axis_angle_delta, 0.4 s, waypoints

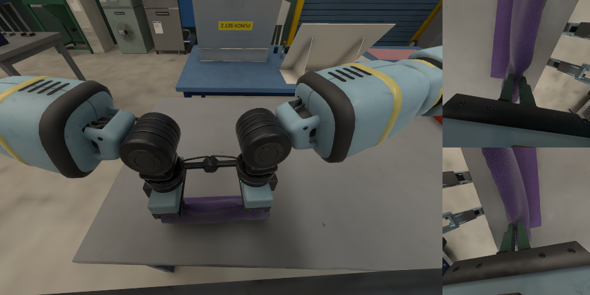R 356 -76 98, -8 -1 -100, 100 1 -8, 7. L 355 88 97, -7 0 -100, -100 0 7, 14. Base. Head -3 48. Camera 204 -4 476, 67 -3 -74, -5 -100 0

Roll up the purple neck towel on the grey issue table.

right position: -0.7 0.0 -1.2; rotation: 0.01 1.00 -0.01 8.7; gripper: 0.7
left position: -0.8 0.0 -1.1; rotation: 0.00 1.00 0.01 8.7; gripper: 0.7
base: 0.0 0.0 0.0
